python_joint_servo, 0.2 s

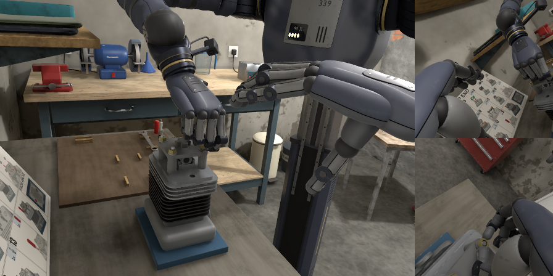R joints 93 30 -108 98 104 -38 -23, 494 0 1058, 0 0 -100, 13 99 0, 3, tips 17 34 106, 18 60 108, 6 44 74, -10 40 66, -21 39 59. L joints 52 36 -27 64 120 -87 -74, 594 197 1166, 3 -65 -76, -4 76 -65, 96, tips 15 12 123, 21 -106 124, 4 -107 125, -13 -107 121, -28 -103 103. Torso joints 835. Base. Camera 895 335 1286, -72 -58 -36, -65 76 7
right.servo_j([1.620, 0.521, -1.887, 1.714, 1.820, -0.665, -0.401])
right.gripper.move(0.003)
right.move_thumb(0.017, 0.034, 0.106)
right.move_index(0.018, 0.060, 0.108)
right.move_middle(0.006, 0.044, 0.074)
right.move_ring(-0.010, 0.040, 0.066)
right.move_little(-0.021, 0.039, 0.059)
left.servo_j([0.903, 0.622, -0.464, 1.114, 2.097, -1.516, -1.286])
left.gripper.move(0.096)
left.move_thumb(0.015, 0.012, 0.123)
left.move_index(0.021, -0.106, 0.124)
left.move_middle(0.004, -0.107, 0.125)
left.move_ring(-0.013, -0.107, 0.121)
left.move_little(-0.028, -0.103, 0.103)
torso.move(0.835)
base.move(0.000, 0.000, 0.000)

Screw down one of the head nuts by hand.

right.servo_j([1.739, 0.499, -2.045, 1.796, 1.627, -0.517, 0.015])
right.gripper.move(0.001)
right.move_thumb(0.018, 0.035, 0.105)
right.move_index(0.019, 0.055, 0.106)
right.move_middle(0.006, 0.044, 0.073)
right.move_ring(-0.010, 0.041, 0.065)
right.move_little(-0.021, 0.040, 0.059)
left.servo_j([0.903, 0.621, -0.464, 1.111, 2.098, -1.517, -1.288])
left.move_thumb(0.016, 0.012, 0.123)
left.move_middle(0.004, -0.106, 0.125)
left.move_little(-0.028, -0.105, 0.103)
